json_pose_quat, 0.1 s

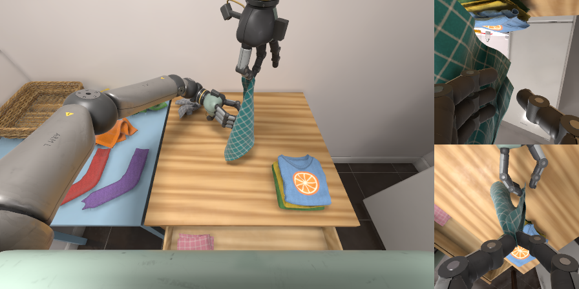R 521 -79 1186, 0 0 -100, 76 -65 0, 0, tips 0 0 140, 23 90 139, 0 15 148, -23 89 139. L 579 -85 980, -49 -85 -17, 87 -50 -1, 22, tips 0 20 145, 23 -19 147, 0 -19 147, -23 -19 146. Base. Head 0 54. Camera 129 0 1446, 58 0 -82, 0 -100 0
{"right": {"position": [0.521, -0.079, 1.186], "rotation": [0.002, -0.907, -0.420, 0.001], "gripper": 0.000, "thumb": [0.000, 0.000, 0.140], "index": [0.023, 0.090, 0.139], "middle": [0.000, 0.015, 0.148], "ring": [-0.023, 0.089, 0.139]}, "left": {"position": [0.579, -0.085, 0.980], "rotation": [0.320, 0.660, 0.385, -0.561], "gripper": 0.022, "thumb": [0.000, 0.020, 0.145], "index": [0.023, -0.019, 0.147], "middle": [0.000, -0.019, 0.147], "ring": [-0.023, -0.019, 0.146]}, "base": [0.000, 0.000, 0.000], "head": [0.001, 0.950]}

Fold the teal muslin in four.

{"right": {"thumb": [0.000, 0.002, 0.138], "middle": [0.000, 0.010, 0.146]}, "left": {"gripper": 0.013, "thumb": [0.000, 0.017, 0.145], "index": [0.023, -0.014, 0.147], "middle": [0.000, -0.015, 0.147], "ring": [-0.023, -0.014, 0.146]}, "head": [0.003, 0.950]}
